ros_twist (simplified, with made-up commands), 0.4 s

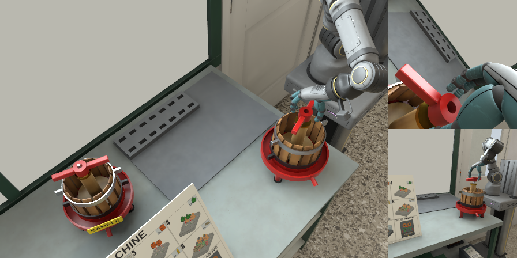R 406 115 258, 0 -1 -100, 17 -98 1, 53, tips 12 6 104, 20 72 105, 5 72 105. Base. Camera 1015 375 1024, -37 -46 -80, -72 69 -6

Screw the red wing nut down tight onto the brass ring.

twist: {linear: {x: 0.030, y: 0.026, z: 0.046}, angular: {x: -0.13, y: -0.04, z: 0.58}}
gripper: {position: 0.052}
thumb: {thumb_x: 0.000, thumb_y: 0.003, thumb_z: 0.000}
index: {index_x: 0.000, index_y: 0.000, index_z: 0.000}
middle: {middle_x: 0.000, middle_y: 0.000, middle_z: 0.000}
cmd_vel: {linear: {x: 0.000, y: 0.000}, angular: {z: 0.000}}
